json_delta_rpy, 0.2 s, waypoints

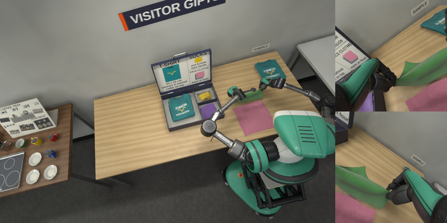R 582 -115 922, 0 9 -100, 100 -2 0, 1, tips 15 34 125, 21 51 126, 2 49 126, -12 47 121, -28 49 110. L 579 95 924, 1 -9 -100, -100 1 -1, 0, tips 15 -40 124, 23 -52 126, 4 -53 125, -13 -47 122, -28 -49 109. Base. Camera -147 583 2270, 48 4 -87, -21 -96 -16

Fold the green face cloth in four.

{"right": {"position": {"x": 0.1, "y": -3.8, "z": -2.4}, "rotation": {"roll": 0.5, "pitch": 1.6, "yaw": 1.1}, "grip": 0.00, "thumb": {"thumb_x": 4.1, "thumb_y": 35.8, "thumb_z": -16.8}, "index": {"index_x": -2.3, "index_y": -19.4, "index_z": -9.1}, "middle": {"middle_x": 2.9, "middle_y": -9.3, "middle_z": -5.0}, "ring": {"ring_x": 0.0, "ring_y": 0.8, "ring_z": 0.4}, "little": {"little_x": -0.2, "little_y": 0.9, "little_z": 0.0}}, "left": {"position": {"x": -9.1, "y": -5.3, "z": -2.6}, "rotation": {"roll": -0.1, "pitch": -0.1, "yaw": 0.9}, "thumb": {"thumb_x": 3.7, "thumb_y": -31.1, "thumb_z": -15.2}, "index": {"index_x": -4.1, "index_y": 19.5, "index_z": -8.9}, "middle": {"middle_x": 0.6, "middle_y": 6.1, "middle_z": -3.4}, "ring": {"ring_x": 0.0, "ring_y": -0.9, "ring_z": -0.1}, "little": {"little_x": 0.1, "little_y": -0.4, "little_z": 0.0}}, "base": {"forward": 0.1, "left": -0.4, "turn_left": 0.0}}
